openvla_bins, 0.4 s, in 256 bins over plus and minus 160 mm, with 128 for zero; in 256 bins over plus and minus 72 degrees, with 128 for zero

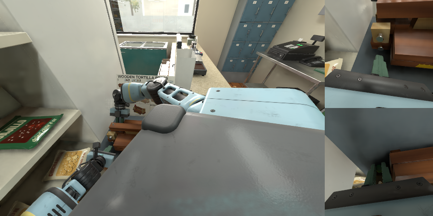R -281 121 715, -11 97 21, 99 11 0, 16. L -295 225 604, -8 -13 99, 96 25 11, 0. Base. Head -62 41. Camera 1421, 0 -75 -66

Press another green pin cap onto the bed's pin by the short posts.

128 129 126 128 128 128 61 128 128 128 128 128 128 0 128 128 128 128 128
